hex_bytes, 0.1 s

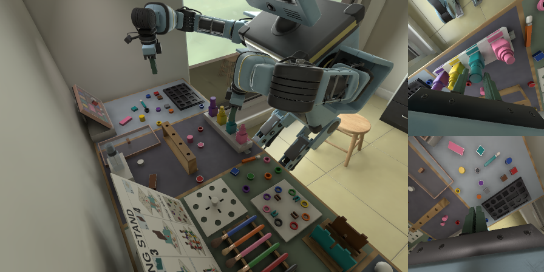R -231 431 889, 1 100 -1, -11 1 99, 4. L 98 546 706, -17 98 5, -24 1 -97, 34. Base. Camera 666, -2 68 73, 100 3 0

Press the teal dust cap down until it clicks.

800800800800800800F037EE7FF7A58028607FFB11800800800
